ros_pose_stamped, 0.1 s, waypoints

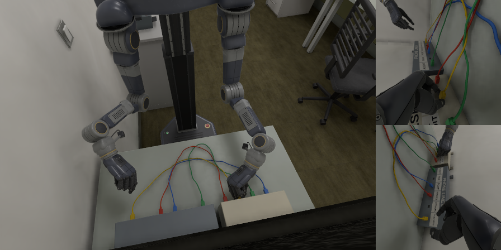R 544 -300 141, 59 -28 -76, 48 88 5, 19, tips 15 23 124, 15 71 125, 6 43 74, -10 40 66, -21 39 60. L 637 125 58, 72 1 -69, -5 100 -4, 2, tips 15 -34 125, 16 -57 126, 7 -45 63, -10 -43 56, -22 -41 51. Base. Camera 738 -53 812, -53 4 -84, 17 98 -6
right_pose: {position: {x: 0.5440, y: -0.2996, z: 0.1411}, orientation: {x: 0.241, y: 0.906, z: -0.063, w: 0.342}}
right_gripper: {position: 0.0191}
right_thumb: {thumb_x: 0.0152, thumb_y: 0.0230, thumb_z: 0.1244}
right_index: {index_x: 0.0154, index_y: 0.0709, index_z: 0.1253}
right_middle: {middle_x: 0.0062, middle_y: 0.0433, middle_z: 0.0742}
right_ring: {ring_x: -0.0097, ring_y: 0.0401, ring_z: 0.0658}
right_little: {little_x: -0.0210, little_y: 0.0393, little_z: 0.0595}
left_pose: {position: {x: 0.6373, y: 0.1255, z: 0.0578}, orientation: {x: -0.032, y: 0.919, z: -0.006, w: 0.394}}
left_gripper: {position: 0.0023}
left_thumb: {thumb_x: 0.0147, thumb_y: -0.0337, thumb_z: 0.1247}
left_index: {index_x: 0.0158, index_y: -0.0574, index_z: 0.1258}
left_middle: {middle_x: 0.0065, middle_y: -0.0448, middle_z: 0.0630}
left_ring: {ring_x: -0.0103, ring_y: -0.0432, ring_z: 0.0562}
left_little: {little_x: -0.0219, little_y: -0.0415, little_z: 0.0511}
base: {forward: 0.0000, left: 0.0000, turn_left: 0.000}

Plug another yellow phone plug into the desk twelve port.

right_pose: {position: {x: 0.5442, y: -0.2995, z: 0.1410}, orientation: {x: 0.235, y: 0.908, z: -0.061, w: 0.341}}
right_gripper: {position: 0.0190}
right_thumb: {thumb_x: 0.0154, thumb_y: 0.0229, thumb_z: 0.1244}
right_index: {index_x: 0.0155, index_y: 0.0706, index_z: 0.1251}
right_middle: {middle_x: 0.0061, middle_y: 0.0435, middle_z: 0.0734}
right_ring: {ring_x: -0.0098, ring_y: 0.0403, ring_z: 0.0654}
right_little: {little_x: -0.0213, little_y: 0.0393, little_z: 0.0589}
left_pose: {position: {x: 0.6370, y: 0.1261, z: 0.0582}, orientation: {x: -0.032, y: 0.920, z: -0.005, w: 0.391}}
left_gripper: {position: 0.0003}
left_thumb: {thumb_x: 0.0167, thumb_y: -0.0472, thumb_z: 0.1202}
left_index: {index_x: 0.0183, index_y: -0.0444, index_z: 0.1208}
left_middle: {middle_x: 0.0065, middle_y: -0.0448, middle_z: 0.0629}
left_ring: {ring_x: -0.0104, ring_y: -0.0435, ring_z: 0.0560}
left_little: {little_x: -0.0211, little_y: -0.0402, little_z: 0.0523}
base: {forward: -0.0009, left: -0.0001, turn_left: 0.001}
